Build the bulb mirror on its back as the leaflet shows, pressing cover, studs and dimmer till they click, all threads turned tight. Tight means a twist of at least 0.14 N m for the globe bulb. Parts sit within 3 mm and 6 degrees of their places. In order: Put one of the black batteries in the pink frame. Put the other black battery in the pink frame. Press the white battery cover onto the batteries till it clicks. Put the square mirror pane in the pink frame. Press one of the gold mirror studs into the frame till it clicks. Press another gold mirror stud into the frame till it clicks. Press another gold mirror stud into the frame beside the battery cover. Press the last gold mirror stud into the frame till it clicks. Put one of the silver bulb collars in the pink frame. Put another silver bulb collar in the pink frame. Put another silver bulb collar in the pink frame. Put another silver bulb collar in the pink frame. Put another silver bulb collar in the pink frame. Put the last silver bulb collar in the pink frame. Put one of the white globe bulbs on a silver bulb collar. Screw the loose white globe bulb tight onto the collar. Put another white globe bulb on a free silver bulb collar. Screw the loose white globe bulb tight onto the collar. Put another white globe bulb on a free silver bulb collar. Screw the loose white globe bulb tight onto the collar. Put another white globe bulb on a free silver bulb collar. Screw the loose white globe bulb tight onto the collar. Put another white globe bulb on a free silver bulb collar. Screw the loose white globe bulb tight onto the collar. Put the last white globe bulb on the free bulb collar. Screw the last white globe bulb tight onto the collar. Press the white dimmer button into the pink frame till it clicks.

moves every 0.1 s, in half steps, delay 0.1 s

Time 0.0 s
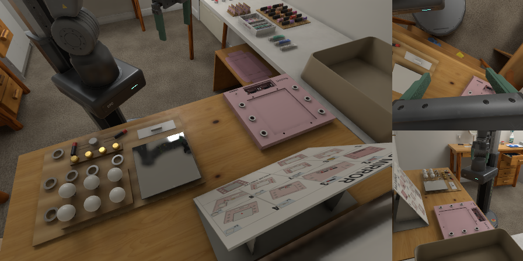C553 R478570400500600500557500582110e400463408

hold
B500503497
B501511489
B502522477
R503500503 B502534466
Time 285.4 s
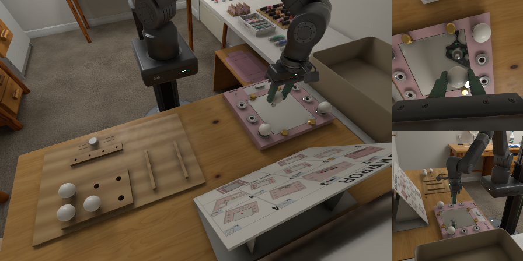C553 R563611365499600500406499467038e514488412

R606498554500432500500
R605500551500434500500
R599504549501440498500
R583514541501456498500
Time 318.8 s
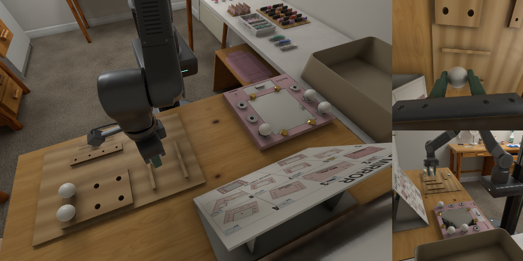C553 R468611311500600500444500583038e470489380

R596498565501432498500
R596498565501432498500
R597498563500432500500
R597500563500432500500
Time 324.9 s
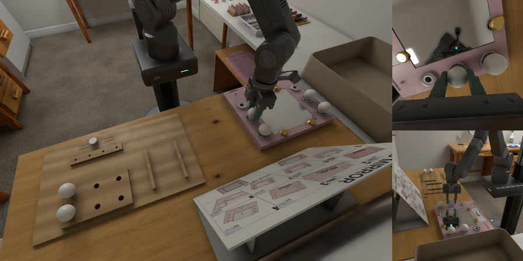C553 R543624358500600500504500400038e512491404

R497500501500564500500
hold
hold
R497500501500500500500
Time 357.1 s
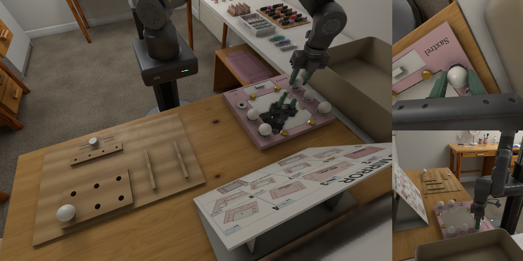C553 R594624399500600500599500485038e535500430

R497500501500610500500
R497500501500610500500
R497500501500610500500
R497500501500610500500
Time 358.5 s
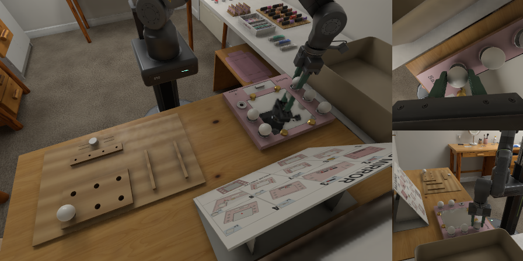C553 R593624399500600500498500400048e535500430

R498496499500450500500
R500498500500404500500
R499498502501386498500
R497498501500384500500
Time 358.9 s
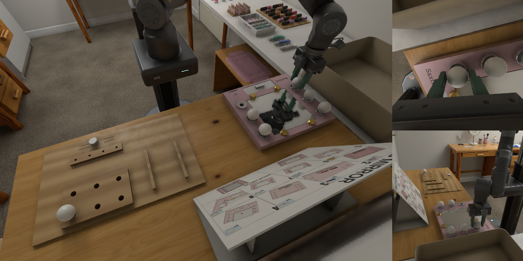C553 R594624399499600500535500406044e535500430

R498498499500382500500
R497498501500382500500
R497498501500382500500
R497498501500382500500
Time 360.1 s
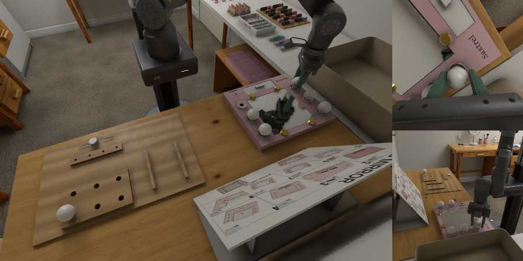C553 R594624399500600500509500600044e535500430

R498498499500382500500
R497498501498382499500
R499498502498382499500
R499498502500382500500
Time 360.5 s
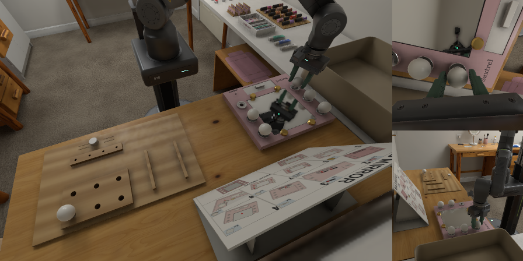C553 R594624399500600500428500569044e535500430

R498498499500382500500
R498498499500382500500
R497498501500382500500
R497498501500382500500
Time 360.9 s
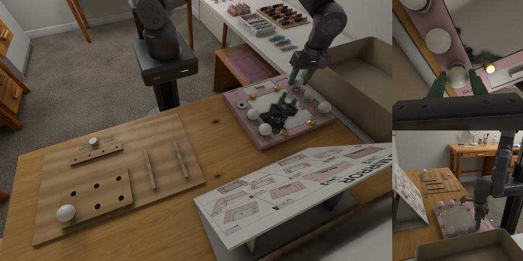C553 R594624399500600500401500486044e535500430

R497498501500382500500
R497498501500392500494
R498498499501432498500
R498498499
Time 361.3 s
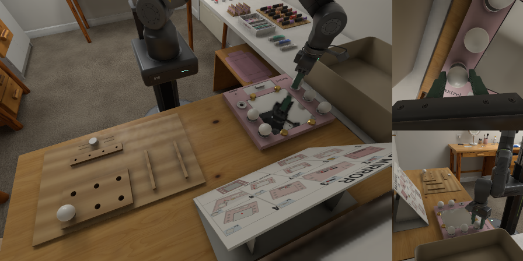C553 R594624399499600500447499415044e535500430

hold
hold
hold
hold
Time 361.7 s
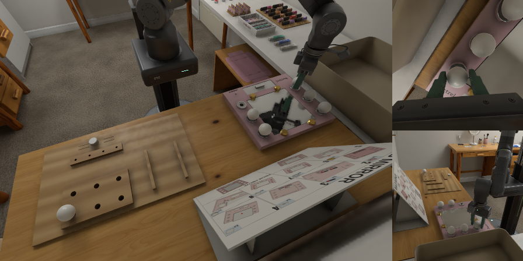C553 R594624399500600500456500410044e535500430

R497498501500500500494
hold
R497498501500500500494
R497498501500508500500
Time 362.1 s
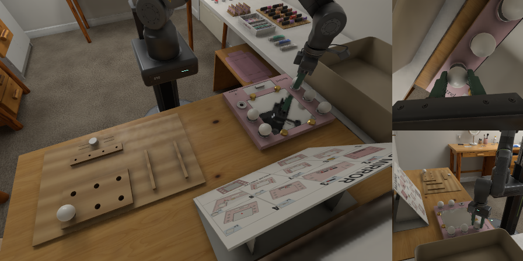C553 R594624399500600500456500410038e535500430

R497498501500550500500
R497500501500594500500
R497500501500614500500
R497500501500618500500
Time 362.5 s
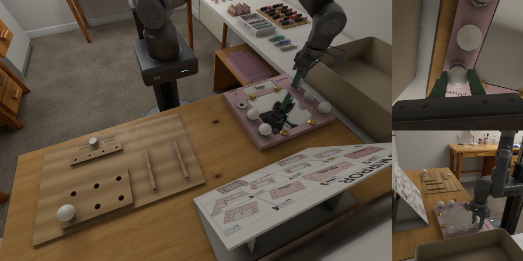C553 R594624399500600500419500441038e535500430

R497500501500618500500
R497500501500616500500
R497500501500618500500
R497500501500618500500
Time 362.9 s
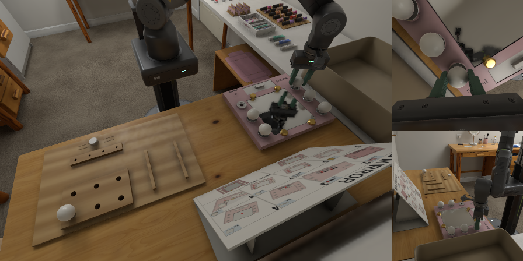C553 R594624399500600500403500526038e535500430

R497500501500618500500
R497500501500618500500
R497498501500618500500
R497498501501618498500
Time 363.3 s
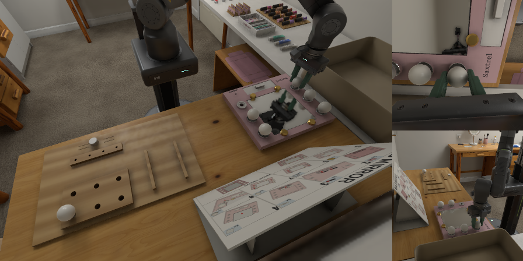C553 R594624399500600500461500592038e535500430

R497498501501618498500
R497498501500618500500
R497500501500618500500
R497498501500618500500
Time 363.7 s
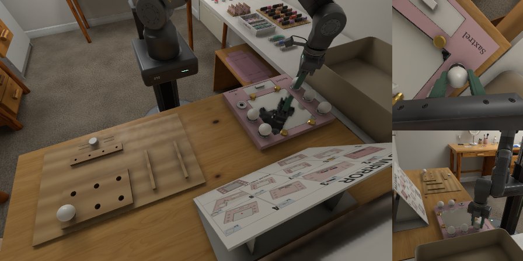C553 R594625399500600500548500588038e535500430

R497498501500618500500
R497498501500618500500
R497498501500618500500
R497498501500618500500
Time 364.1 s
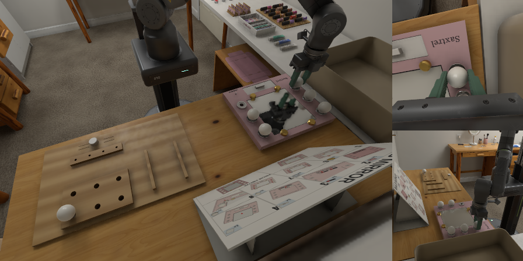C553 R594625399500600500599500517038e535501430

R497498501500618500500
R497498501500618500500
R497498501500616500500
R497498501500618500500
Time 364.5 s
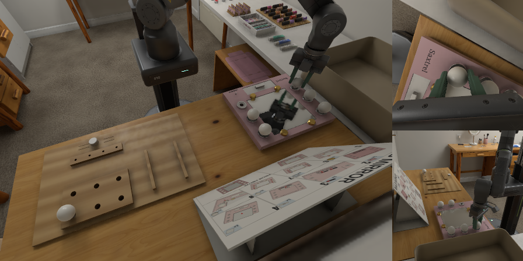C553 R594625399500600500575500434038e535501430

R497498501500618500500
R497498501500610500500
R497498501500568500500
R497498501500524500500
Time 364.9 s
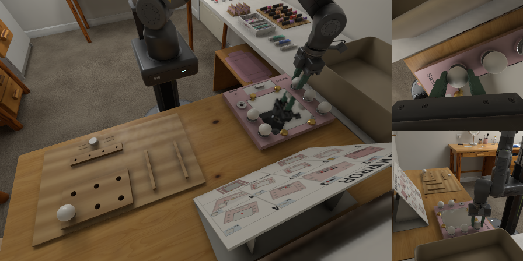C553 R594625399500600500502500400038e536501430

hold
hold
R497498501500498500510
R497498501500500500506
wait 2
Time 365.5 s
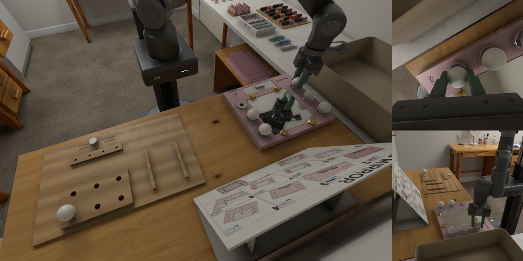C553 R594625399500600500498500400038e536501430

hold
hold
R498498499500490500500
R498498499500450500500
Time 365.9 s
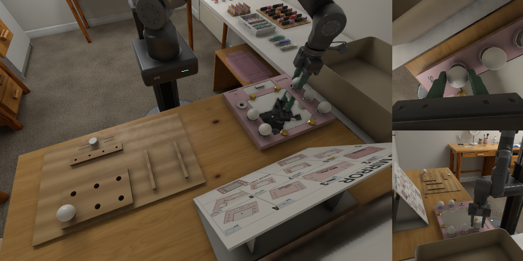C553 R594625399499600500498500400044e536501430

R497498501500406500500
R499498502501386498500
R499498502501382498500
R498498499500382500500
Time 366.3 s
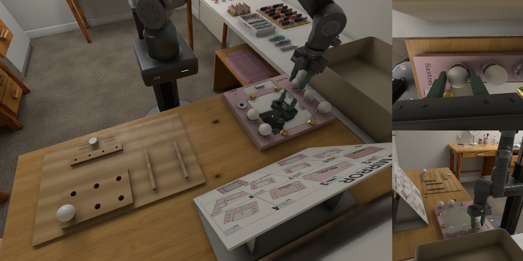C553 R594625399500600500555500416044e536501430

R498498499500382500500
R497498501500382500500
R497498501500382500500
R497498501500382500500
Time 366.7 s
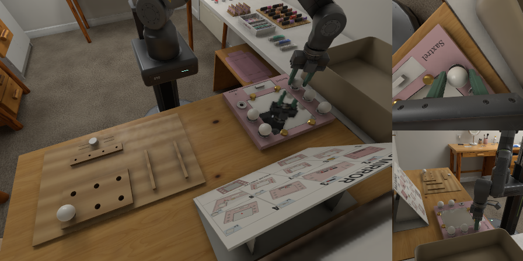C553 R594625399500600500600500491044e535501430

R497498501500384500500
R497498501500384500500
R498498499500382500500
R498498499500382500500
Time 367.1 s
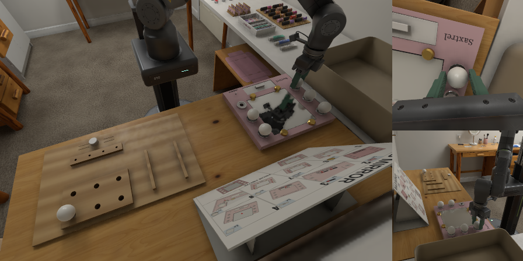C553 R594625399500600500570500572044e535501430

R497498501500382500500
R497498501500382500500
R497498501500382500500
R497500501500382500500
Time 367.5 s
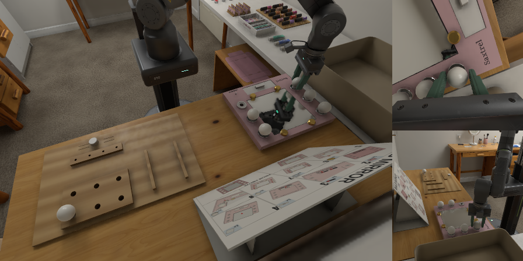C553 R594625399500600500487500599044e535501430

R497500501500382500500
R498498499500382500500
R498498499500382500500
R497498501501382498500
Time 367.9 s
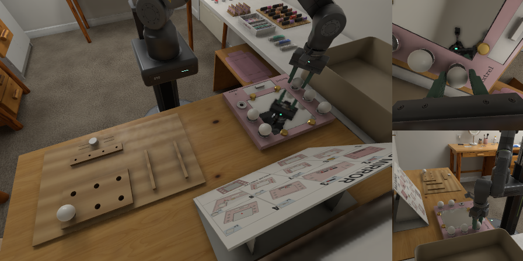C553 R594625399500600500414499551044e536501430

R499498502501384498500
R498498499500384500500
R498498499500382500500
R497498501500382500500
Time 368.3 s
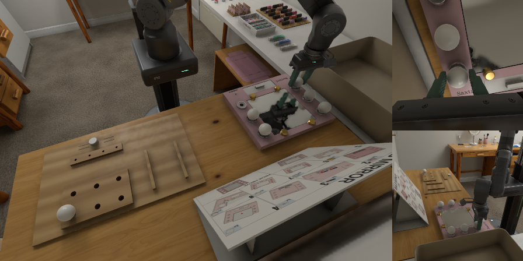C553 R594625399500600500406500465044e536501429

R497498501500390500494
R497498501500432500500
R498498499501476498500
hold
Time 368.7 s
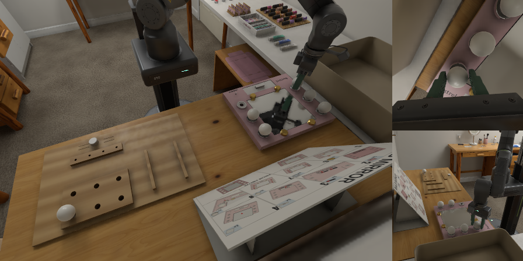C553 R594625399499600500455500411044e536501430

hold
R497498501500502500494
hold
R497498501500500500494
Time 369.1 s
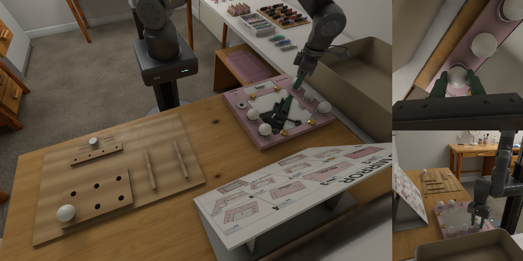C553 R594625399500600500456500410038e535501429

R497498501500508500500
R497498501500550500500
R497498501500594500500
R497498501500614500500
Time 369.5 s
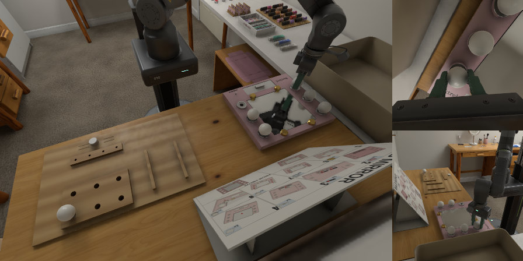C553 R594625399500600500442500419038e535501429

R497498501500618500500
R497498501500618500500
R497498501500618500500
R497498501500618500500
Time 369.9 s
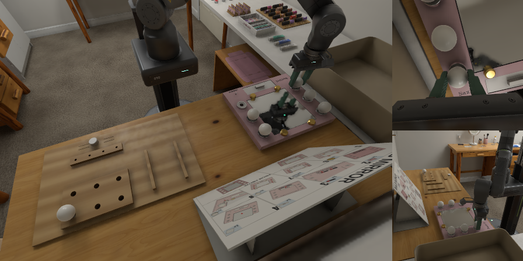C553 R594625399500600500400500493038e535501429

R497498501500618500500
R497498501500618500500
R497498501500618500500
R497498501500616500500
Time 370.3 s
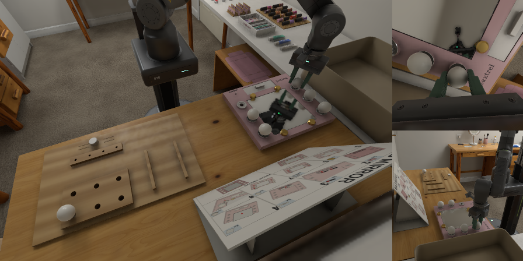C553 R594625399500600500433500574038e535501430

R497498501500616500500
R497498501500618500500
R497498501500618500500
R497498501500618500500
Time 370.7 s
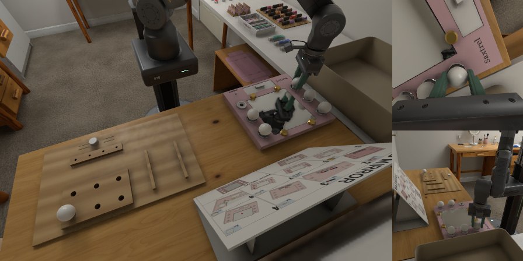C553 R594625399500600500515500599038e536501430

R497498501500618500500
R497498501500618500500
R497498501501618498500
R497498501501618498500
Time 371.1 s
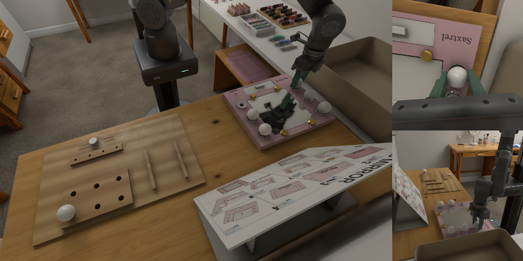C553 R594625399500600500587500549038e536501430

R497498501500618500500
R497498501500618500500
R497496501501618498500
R497496501500618500500
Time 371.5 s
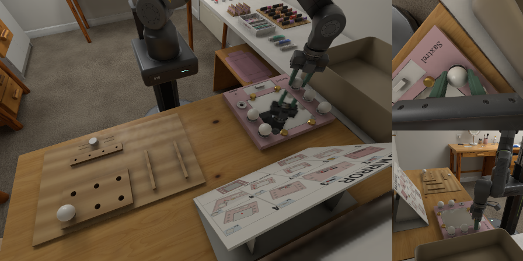C553 R594625399500600500593500462038e536501430

R497496501500618500500
R497496501500618500500
R497496501500610500500
R497496501498568499500
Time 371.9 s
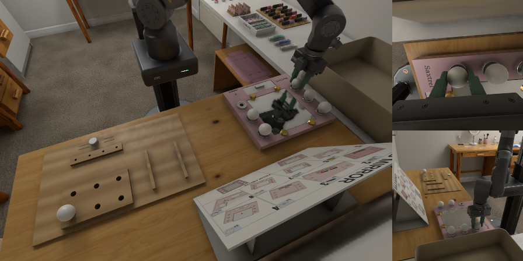C553 R594626399499600500528500404038e536501429

R497496501500524500500
hold
hold
hold
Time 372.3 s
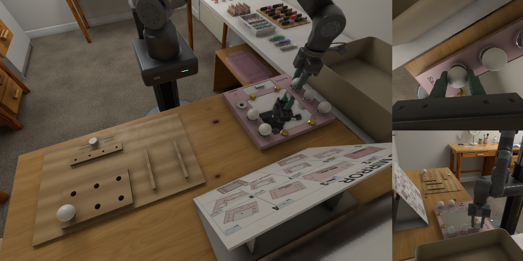C553 R594626399500600500498500400038e536501429

hold
R497494501
hold
hold
R497494501500500500510
R497494501500500500506
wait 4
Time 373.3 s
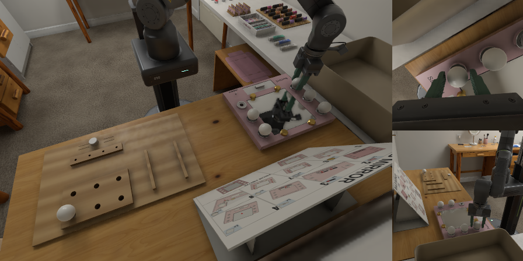C553 R594625399500600500498500400048e536501429

R497500501500474500500
R497500501500428500500
R497498501500396500500
R499498502500386500500
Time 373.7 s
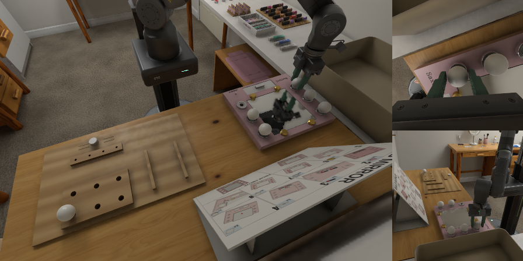C553 R594625399499600500523500403044e536501430

R497498501501386498500
R498498499501386498500
R498498499500386500500
R497498501500386500500
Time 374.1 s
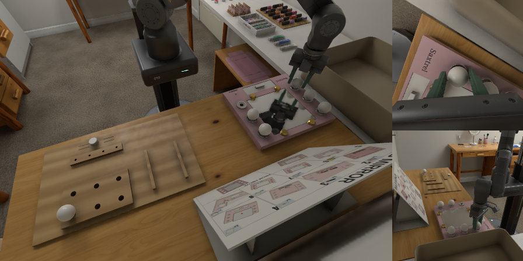C553 R594625399500600500589500455044e535501430

R497498501500412500494
R497498501500458500500
hold
hold
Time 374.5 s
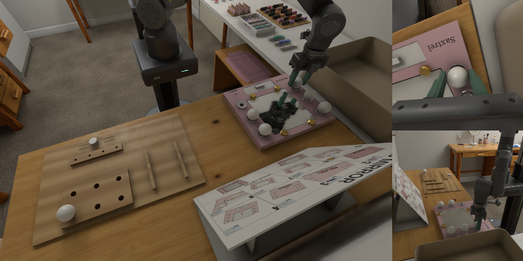C553 R594625399500600500599500515044e536501430

hold
R498498499500500500494
hold
R498498499498500499494
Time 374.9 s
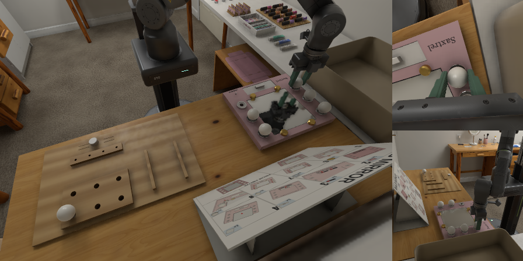C553 R594625399500600500599500516038e536501430

R498498499498526499500
R498498499500572500500
R498498499500604500500
R497498501500614500500
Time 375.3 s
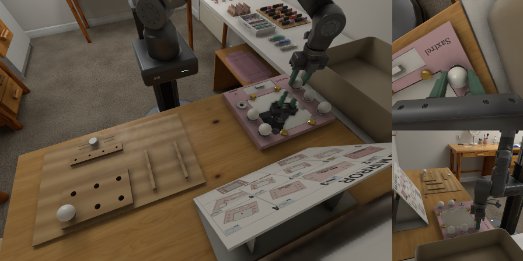C553 R594625399500600500600500490038e536501430

R497498501500614500500
R496498501500614500500
R496498501500614500500
R496498501500616500500
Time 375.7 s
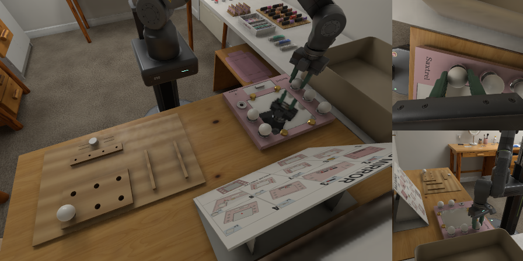C553 R594625399500600500557500418038e536501430

R496496501500590500500
R497496501500546500504
hold
hold
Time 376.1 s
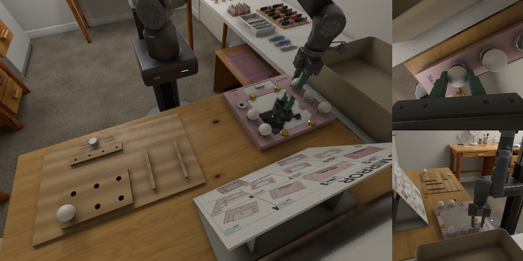C553 R594625399500600500501500400038e536501429

R497498501500504500504
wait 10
R497500501500504500510
hold
hold
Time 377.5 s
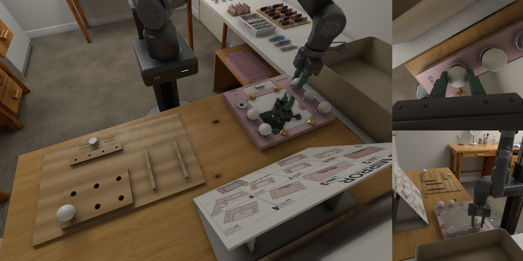C553 R594625399500600500500500400039e536501429

hold
R497488501
R497470501
R497448501
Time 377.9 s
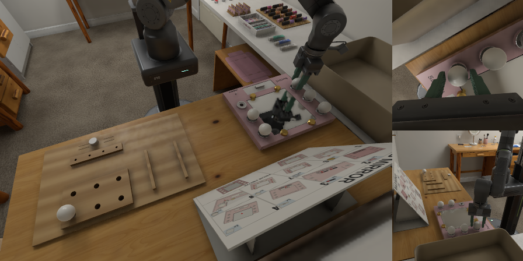C553 R593624399499600500498500400048e535501430

R496426499
R479418486498492499500
R450420468500480500500
R422440452500472500500
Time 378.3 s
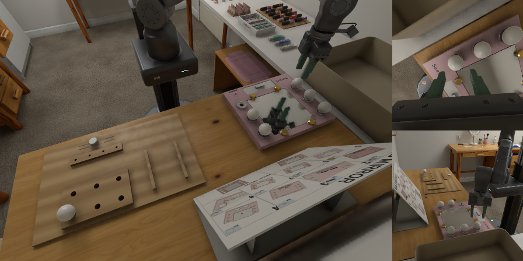C553 R590608397500600500503500400048e528493431

R405472439500464500500
R398494433500460500500
R395500430500460500500
R395498432499460502500
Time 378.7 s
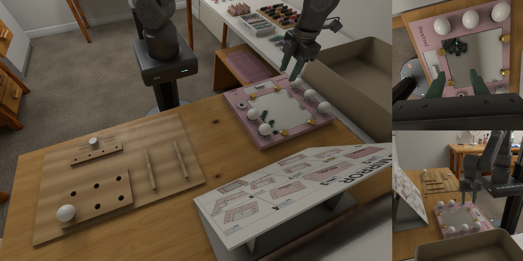C553 R570603383500600500530500405048e515484425

R395498432499460502500
R395498432500460500500
R395498432500460500500
R395500432497458501500
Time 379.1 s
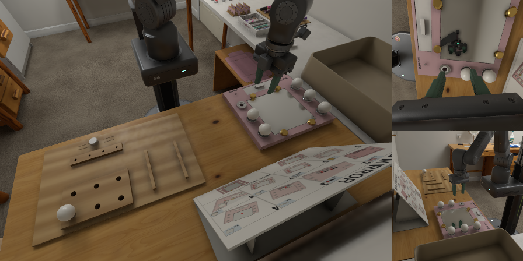C553 R546603368500600500557500418048e504479418

R395500432497458501500
R395498432500460500500
R395498432500460500500
R395498432499460502500
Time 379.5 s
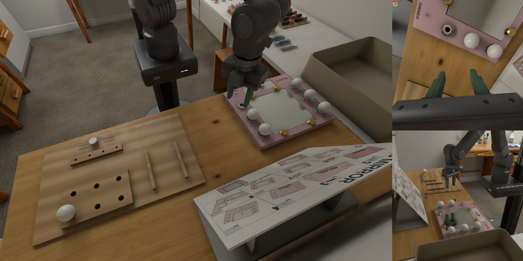C553 R523603353501600500580500440048e494477410

R395498432499460502500
R395500430499458502500
R395500430497458501500
R396498432497460501500
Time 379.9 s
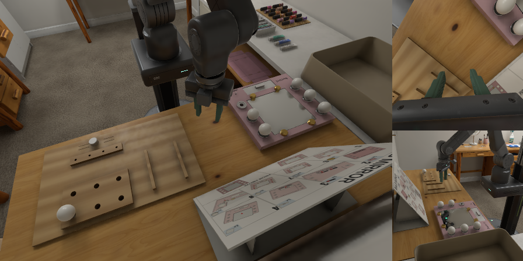C553 R500603337500600500595500467048e484478401

R396498432499460502500
R396498432499460502500
R395500430500460500500
R396498432500458500500
